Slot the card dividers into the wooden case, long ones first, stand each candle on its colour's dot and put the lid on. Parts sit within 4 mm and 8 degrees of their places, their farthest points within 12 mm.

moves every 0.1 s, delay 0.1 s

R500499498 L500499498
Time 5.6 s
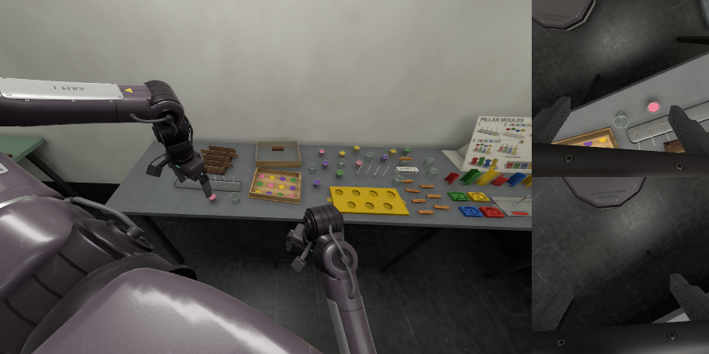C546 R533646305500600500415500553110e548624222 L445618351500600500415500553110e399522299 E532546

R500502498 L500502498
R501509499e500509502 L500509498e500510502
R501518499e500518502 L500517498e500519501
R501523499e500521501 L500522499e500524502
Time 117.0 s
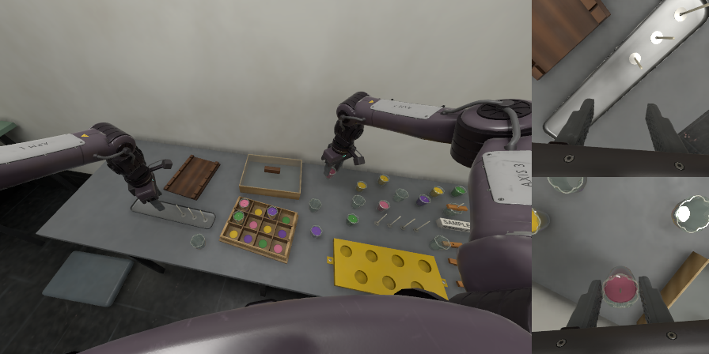C552 R565647373501600501411501454041e593548310 L406650340500600500546500411058e390544275 E491552

R456497474
R456499474
R457500473e487501507
R457499473e484501508
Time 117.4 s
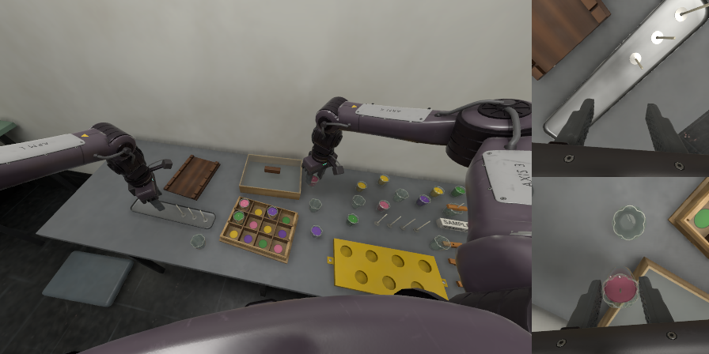C552 R546646362501600501411501454041e593548311 L406650340500600500546500411058e391544275 E491552

R456498474e481503509
R457499473499500501500e479502509
R457499474
R457499474
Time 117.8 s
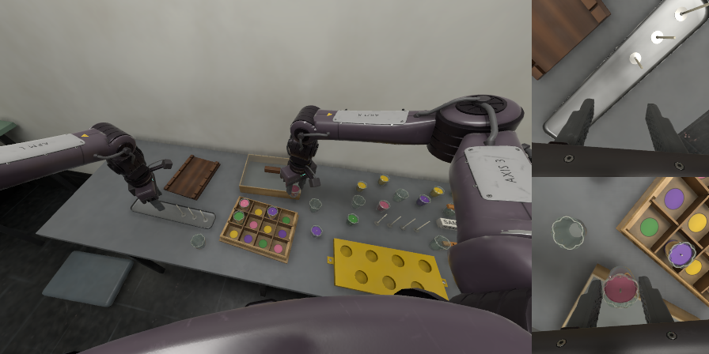C552 R526646350500600500411500454041e586548314 L407650340500600500546500411058e391544275 E491552

R457500474
R458500474
R458499474e466504508
R459501474e465504506
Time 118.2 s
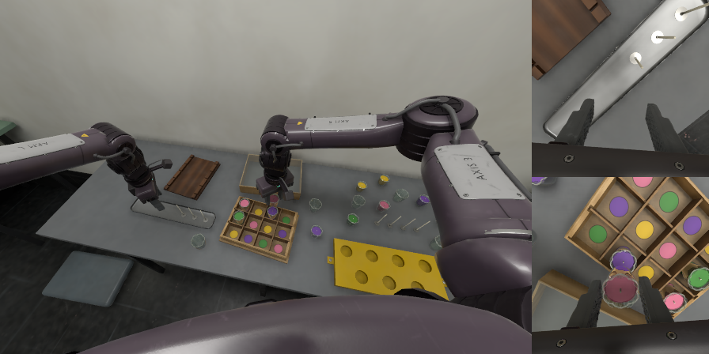C552 R507646339500600500411500454041e574551318 L407650340500600500546500411058e391544275 E491552

R461504476e465507504
R470507481e471507502
R483509489e483508500
R494508494
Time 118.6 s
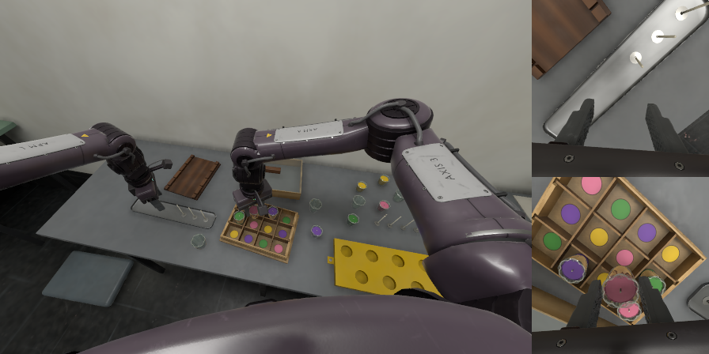C552 R492649330500600500411500454041e561553319 L407650340501600500546500411058e391544276 E491552

hold
hold
R501499499
hold
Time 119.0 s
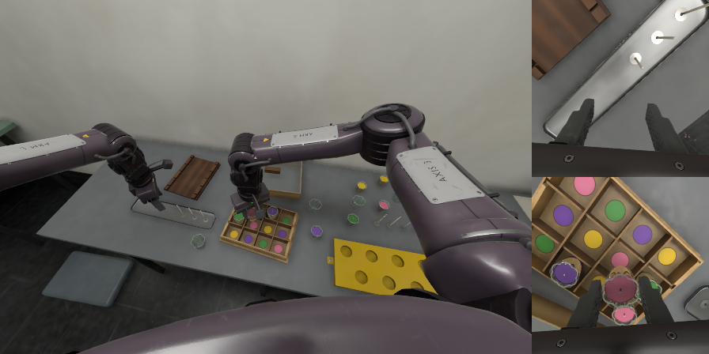C552 R490651329500600500411500454041e559555319 L407650340500600500546500411058e391544276 E491552

hold
hold
R502499500
hold
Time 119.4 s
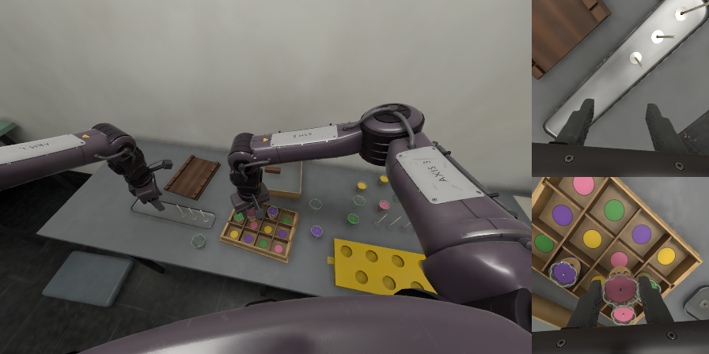C552 R490651329500600500411500454041e559555319 L407650340501600500546500411058e391544276 E491552

hold
hold
R502507499
R503517498
R502527498
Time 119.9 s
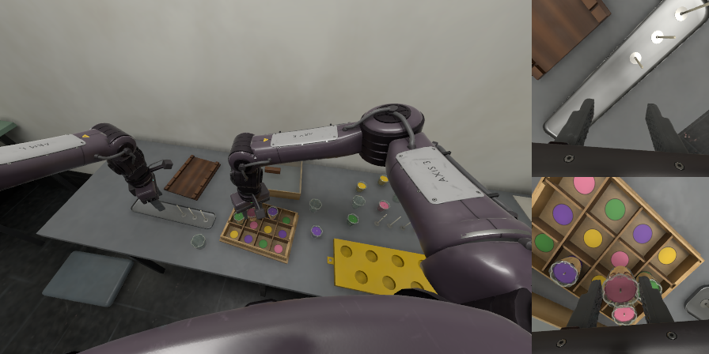C552 R491652330500600500411500454041e559556319 L407650340501600500546500411058e391544276 E491552

R501532499
R501526499
R501514499
R501505499
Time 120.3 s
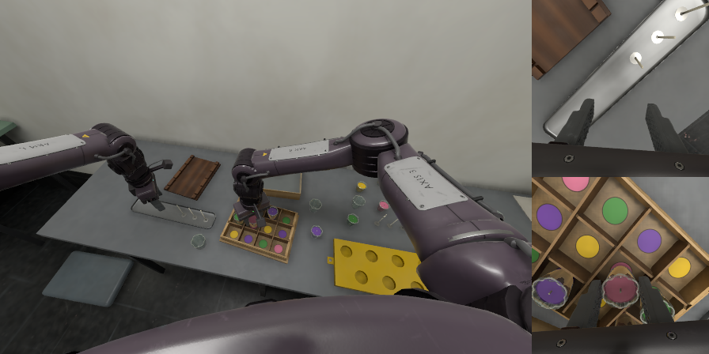C552 R491665329500600500411500454041e557563318 L407650340501600500546500411058e391544276 E491552

hold
hold
hold
R502500499500500500517
hold
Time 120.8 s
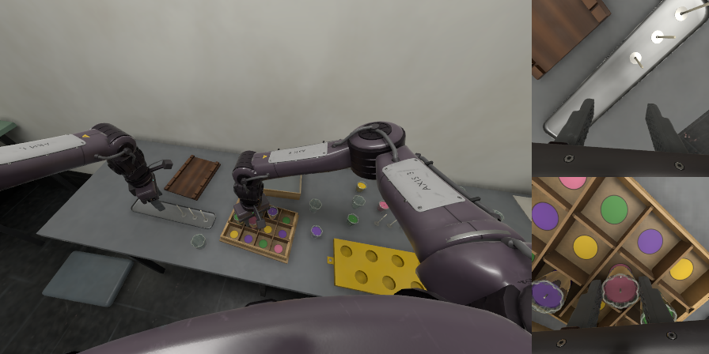C552 R491666329500600500411500454041e556564318 L407650340501600500546500411058e391544276 E491552

hold
hold
hold
hold
R500498499
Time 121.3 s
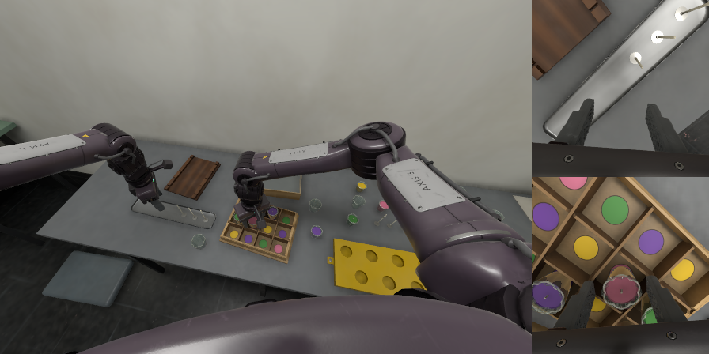C552 R491666329500600500411500454058e556564318 L407650340501600500546500411058e391544276 E491552

R500492499
R502484500e501489502
R505478500
R510477502500499500500
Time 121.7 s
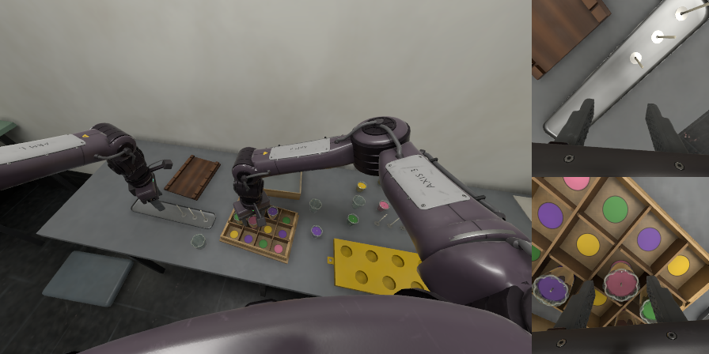C552 R491662329500600500411500454058e557561319 L407650340501600500546500411058e391544276 E491552

R524483507500497500500
R539490513500494500500
R547495515500490501500e535489497 L502499499
R548498516500487501500
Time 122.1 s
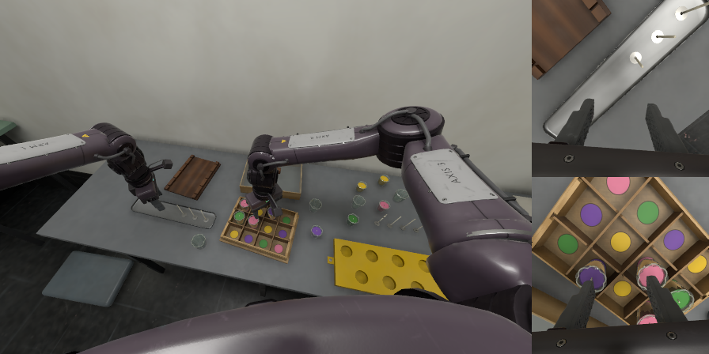C552 R504655334500600500415500448058e567556319 L407650340501600500546500411058e391544276 E491552

R544499514500484500500
R539500513500483499500
R535500512500483500500
R535500511500482500500e519491494
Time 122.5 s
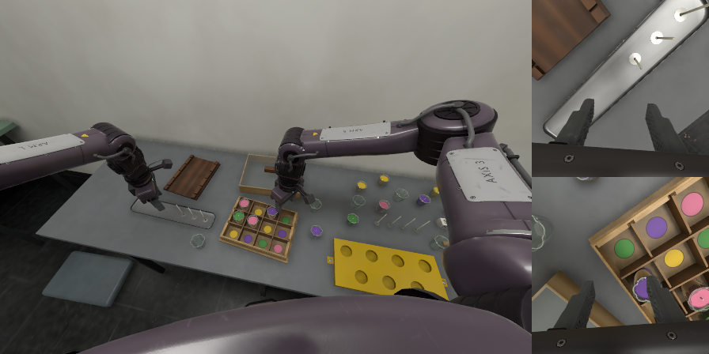C552 R522655341500600500430500429058e581552316 L407649340500600500546500411058e391544276 E491552

R535499512500482500500
R535499512500483500500
R535500512501483500500
R535500511501482500500
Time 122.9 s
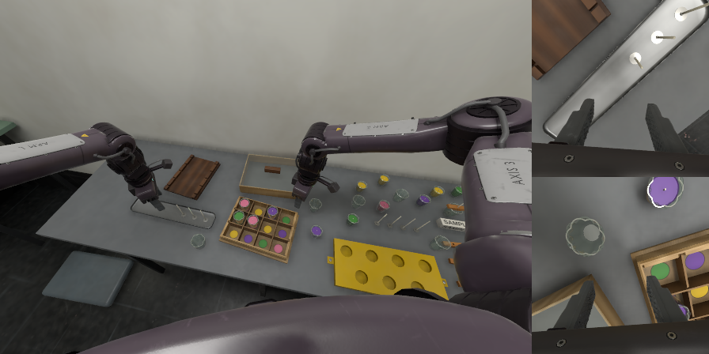C552 R537655347499600500452500412058e591548312 L407650340501600500546500411058e391544275 E491552

R535499511500482500500
R535499511500482499500e508493495
R534499511500482499500e508497495
R534499512501483500500e511503493
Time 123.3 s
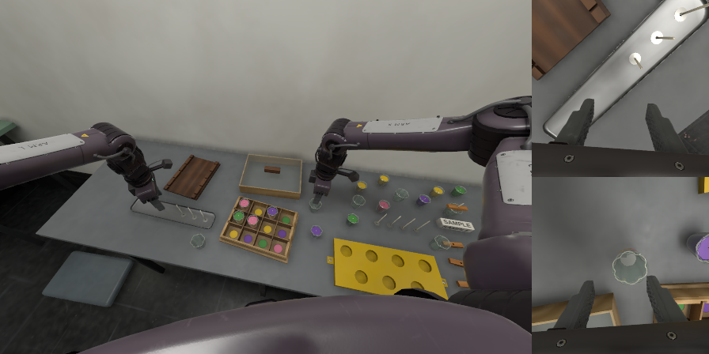C552 R553655352500600500478500402058e597545308 L407649340500600500546500411058e390544276 E491552

R534500511500483500500
R535500511500482500500e508503495
R535499512501482500500e506506495
R534499511500483500500
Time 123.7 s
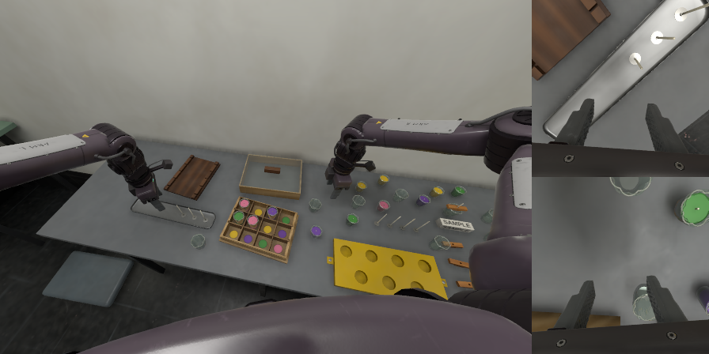C552 R568655358499600500505500400058e603546305 L406650340500600500546500411058e391544276 E491552

R535499511500483500500
R536499512501482500500e501504499
R541500514501483499500e501510500
R546502515500485499500e496512504
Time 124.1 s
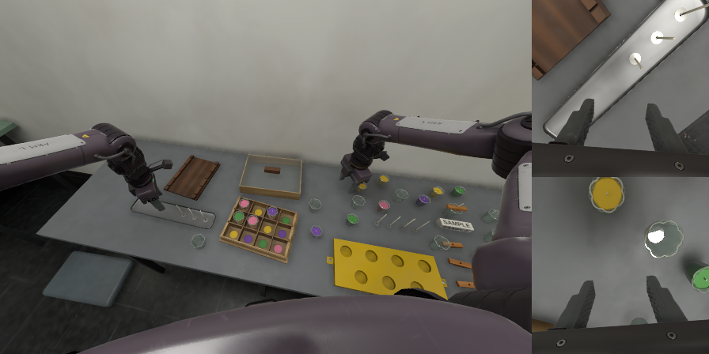C552 R584656364499600500531500405058e606548302 L407650340500600500546500411058e391544276 E491552

R545507515500488500500
R538512513501492500500
R524515507e488518509
R510513503500499499500e487517507
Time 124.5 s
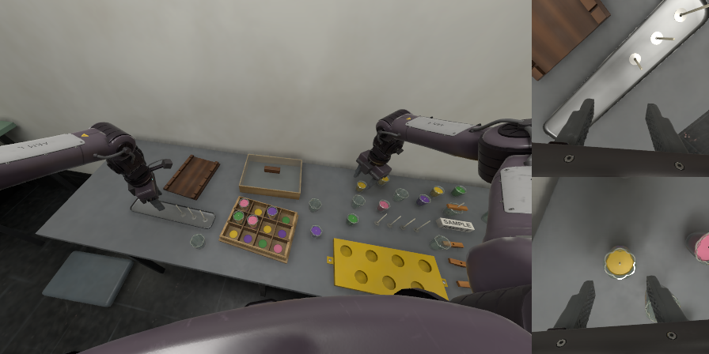C552 R602659371499600500546500411058e603552304 L406649340500600500546500411058e390544275 E491552

R503508499
hold
R499498498501500500500
hold
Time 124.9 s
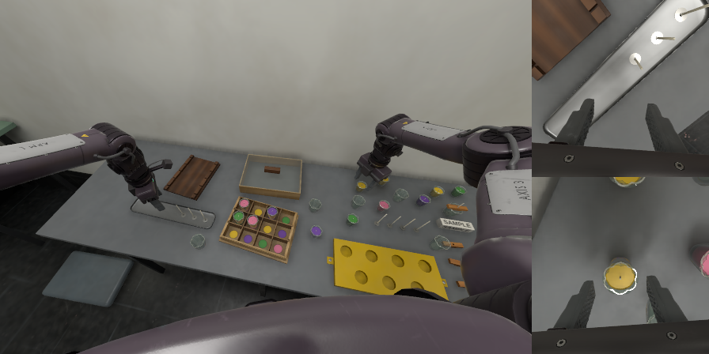C552 R604663372500600500546500411058e601556305 L406650340500600500546500411058e390544275 E491552

hold
hold
hold
R498498498
R498498498
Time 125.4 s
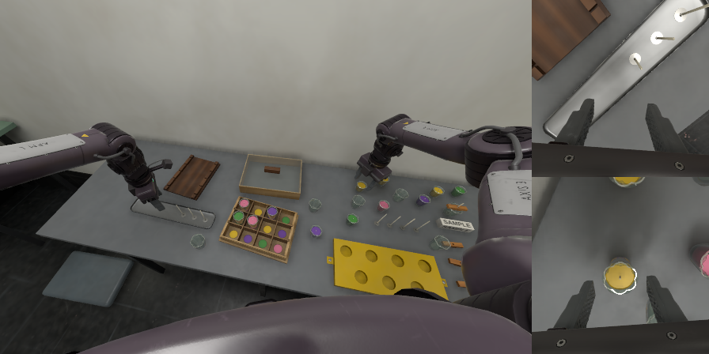C552 R604663372500600500546500411058e602556305 L406650340500600500546500411058e390544275 E491552

hold
hold
R502503499
R504508500
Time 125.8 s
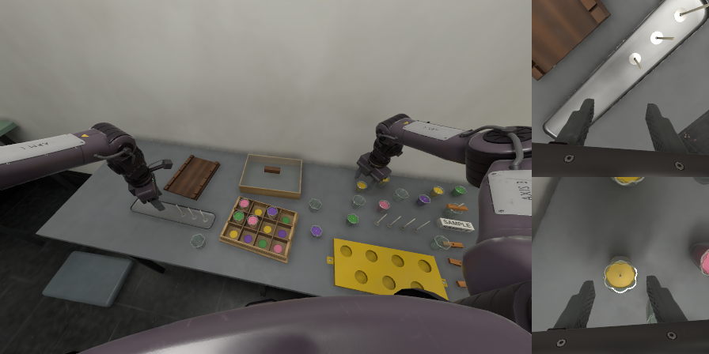C552 R604663372500600500546500411058e602556305 L406650340500600500546500411058e390544275 E491552

R503511500
R501511499
R500506498
hold
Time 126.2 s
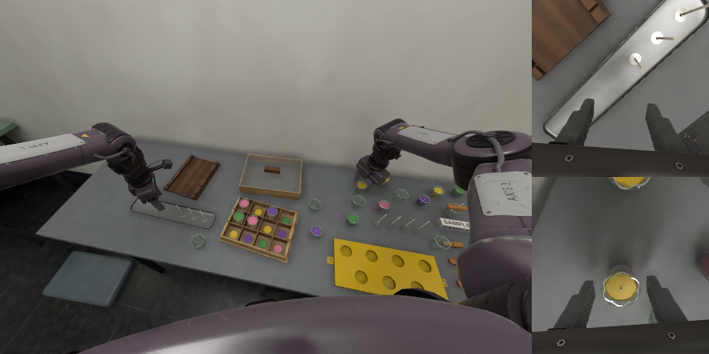C552 R605668372500600500546500411058e599559306 L406650340500600500546500411058e390544275 E491552

R500499498
hold
R499499498500500500478
hold
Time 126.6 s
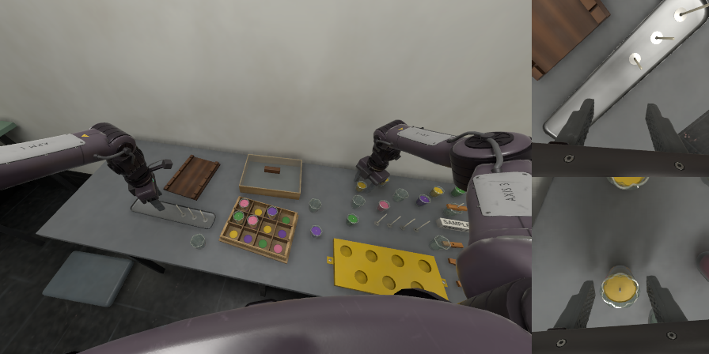C552 R605668372500600500546500411058e599560306 L406650340500600500546500411058e390544275 E491552

hold
hold
hold
hold
R499497498500500500494
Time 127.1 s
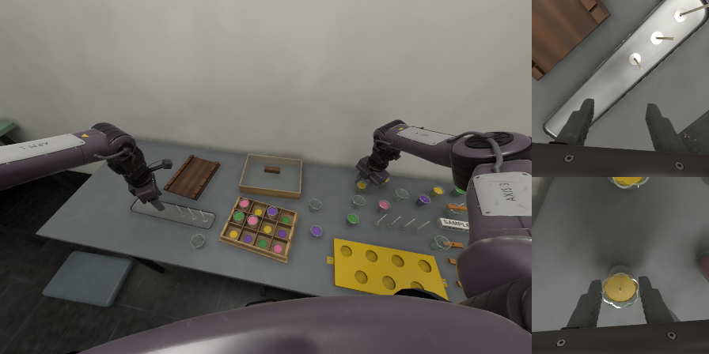C552 R605668372500600500546500411041e599560306 L406650340500600500546500411058e390544275 E491552

R500491498
R499482498
R496468497
R491458495
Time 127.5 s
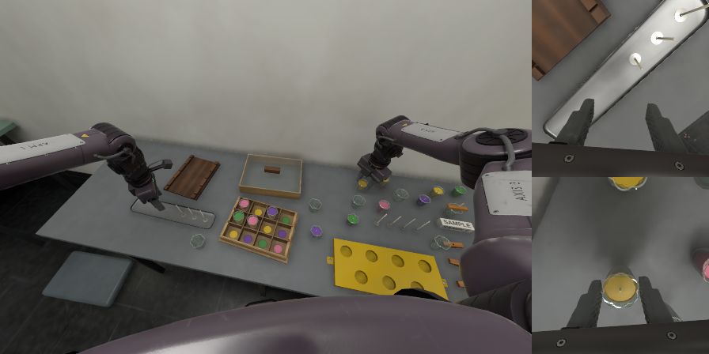C552 R605663372500600500546500411041e601558305 L406650340500600500546500411058e390544275 E491552

R479460490
R466469485
R457482483
R451492481
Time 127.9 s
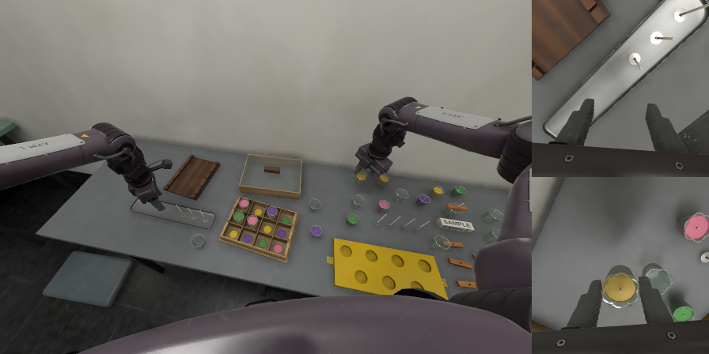C552 R593647368500600501546501411041e608549300 L406650340500600500546500411058e390544276 E491552

R450498480e495497504
R450499480
R450499480500500500500
R450500479
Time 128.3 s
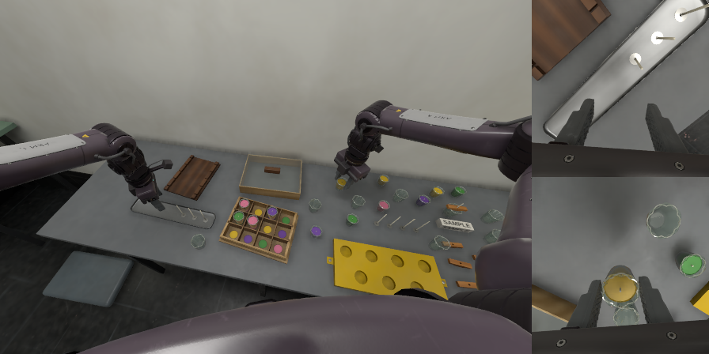C552 R572647359500600500546500411041e608547300 L406650340500600500546500411058e391544276 E491552

R450499480
R450499480
R450500480e477501516
R451499480e474500517
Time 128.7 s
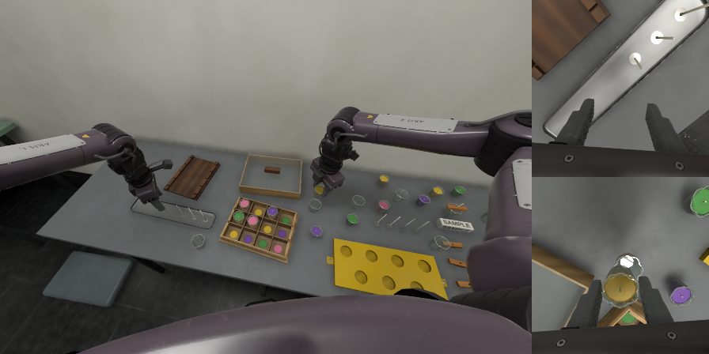C552 R549647350500600500546500411041e602549305 L406650340500600500546500411058e391544276 E491552

R451498480e473502517
R450499480e469504517
R451500480e467505517
R452500480e464505516
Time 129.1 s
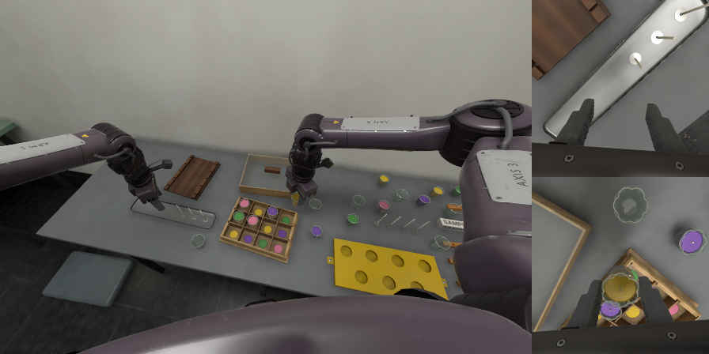C552 R527647342500600500546500411041e591549312 L407650340500600500546500411058e391544276 E491552

R451499480
R451499481
R452499480e456504510
R451499480e452495508
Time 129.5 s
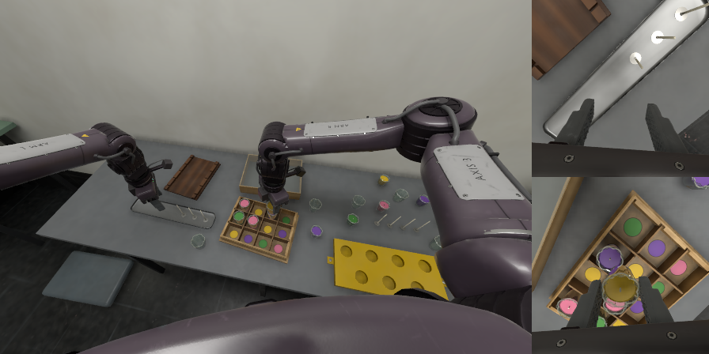C552 R502647332501600500546500411041e570552319 L407650340501600500546500411058e391544276 E491552

R451499480e449489504 Le503501503
R452500481e449490500
R455502481
R459505483
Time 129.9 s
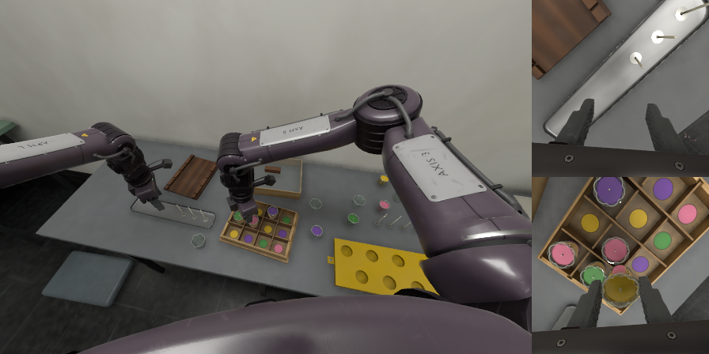C552 R483647325501600500546500411041e553548319 L407650340501600500546500411058e391544276 E491552

R472508488
R486509493
R496506497
hold
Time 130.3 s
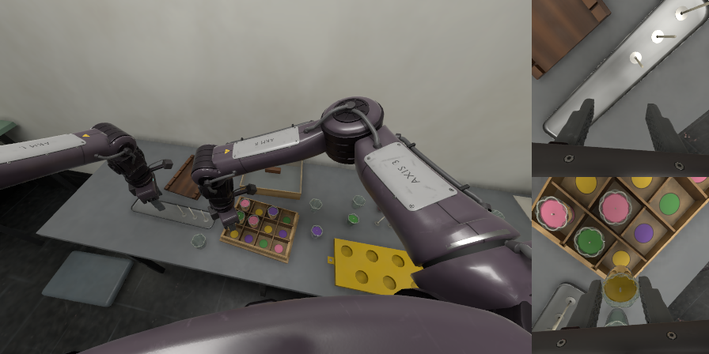C552 R472651320500600500546500411041e540551317 L407650340501600500546500411058e392543276 E491552

hold
hold
hold
hold
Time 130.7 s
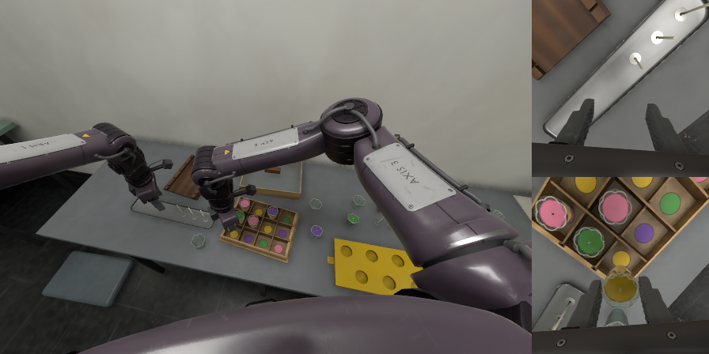C552 R472651320500600500546500411041e540552317 L407650340501600500546500411058e391543276 E491552

R502499499
R503499500
hold
R502499499
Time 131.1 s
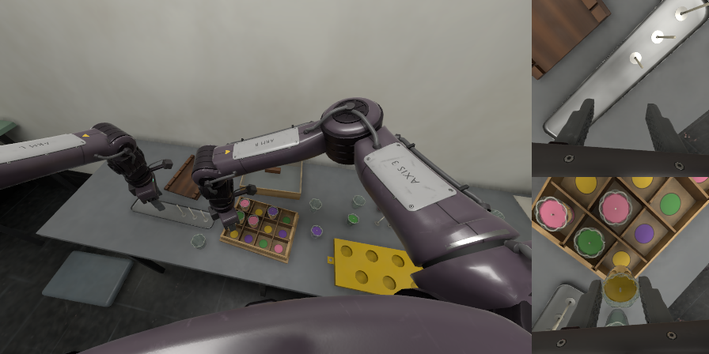C552 R472651320500600500546500411041e540552317 L407650340501600500546500411058e392543276 E491552

hold
hold
R502507498
R502516497
R502526497
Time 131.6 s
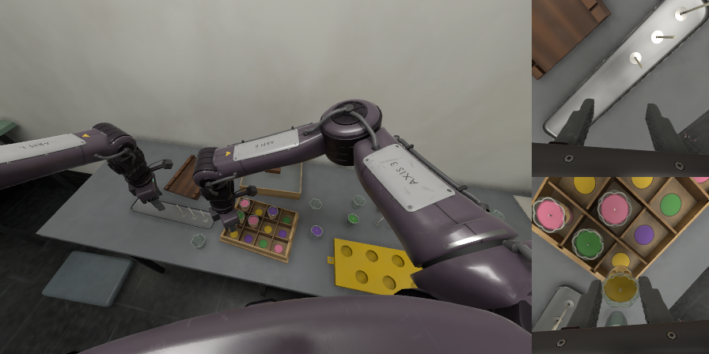C552 R473655320500600500546500411041e540554317 L407650340501600500546500411058e391543276 E491552

R502531499
R501525499
R501515499
hold
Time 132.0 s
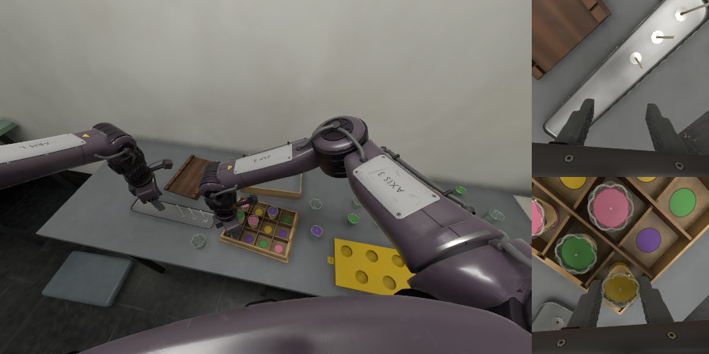C552 R473665320500600500546500411041e538560316 L407650340501600500546500411058e392543276 E491552

hold
hold
R501500499500500500518
hold
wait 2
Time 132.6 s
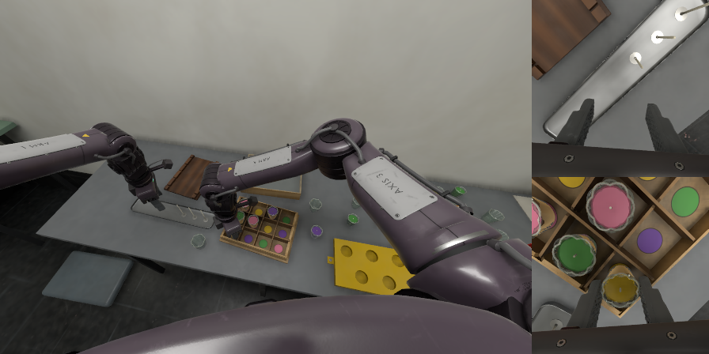C552 R473666320500600500546500411041e537561316 L407650340501600500546500411058e391543276 E491552

hold
R502499499
R502498499
R501492499
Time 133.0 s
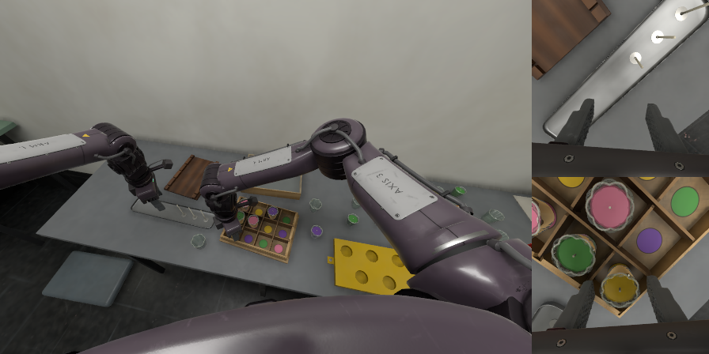C552 R473666320500600500546500411059e538561316 L407650340501600500546500411058e392543276 E491552

R501486499e500490501
R503480499
R508477499
R521481499
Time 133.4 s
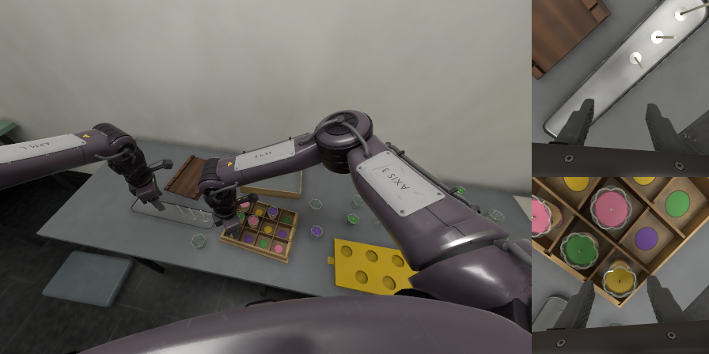C552 R473660320500600500546500411059e539557316 L407650340501600500546500411058e392544276 E491552

R534488499
R544494500
R550498499e544492503
R551499498e544491500
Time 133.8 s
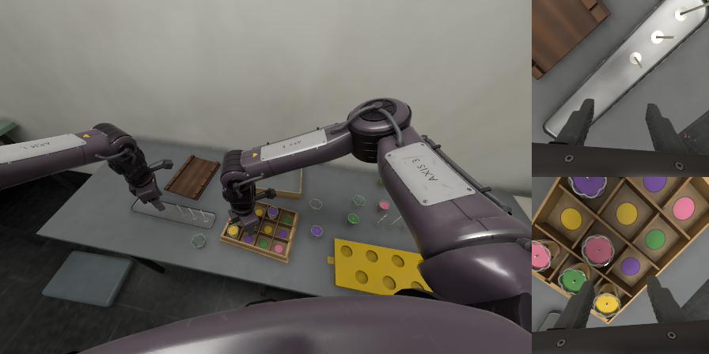C552 R489655320500600500546500411059e553553319 L407650340501600500546500411058e392544276 E491552

R550499499
R550500499
R551500499
R551499499
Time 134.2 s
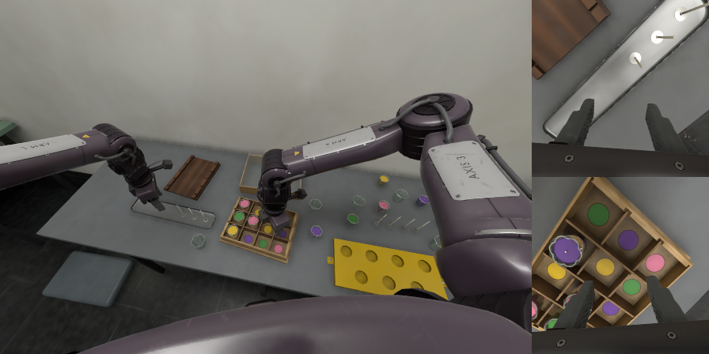C552 R511655320500600500546500411059e573550318 L407650340501600500546500411058e391544276 E491552

R551500498e542493484
R550501498e541494481
R549502499e540497478
R546507499e537505477
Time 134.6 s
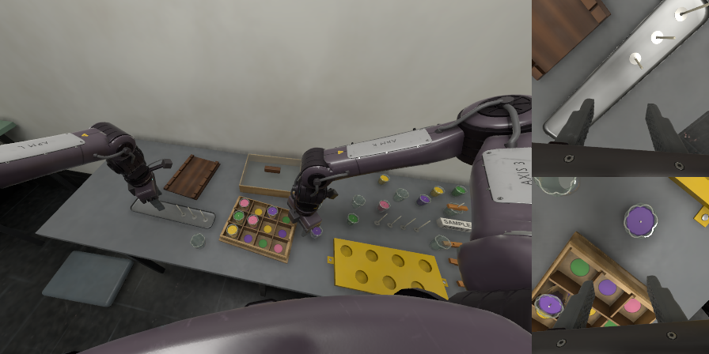C552 R533655320500600500546500411059e593547311 L407649340501600500546500411058e391543276 E491552

R539513499e530513478
R526515499
R511513499
R502507500
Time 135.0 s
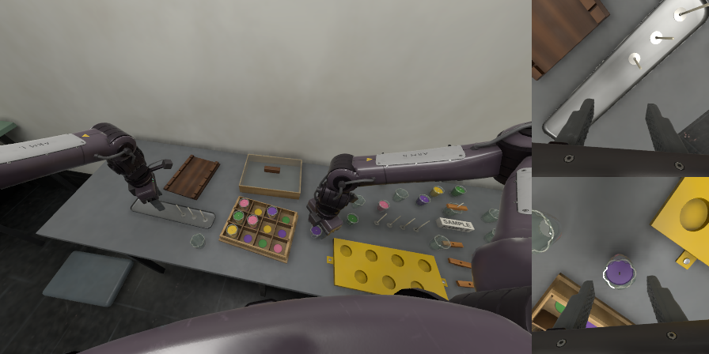C552 R547661320500600500546500411059e606551302 L406649340500600500546500411058e390543276 E491552

R500502499
R500499499500500500500
hold
R501500499
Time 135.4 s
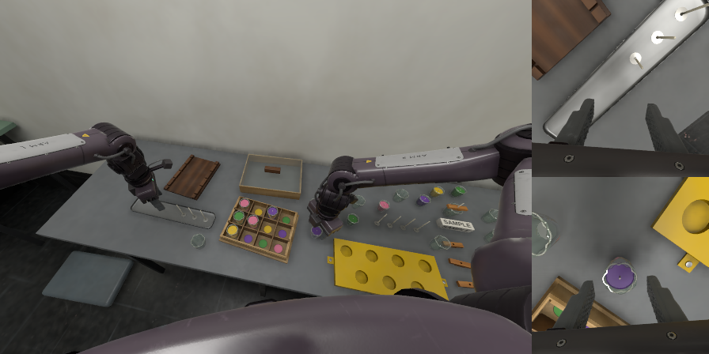C552 R548662320500600500546500411059e607551301 L407650340501600500546500411058e391543276 E491552

R502505500
R503510500
R502512500
R501512499
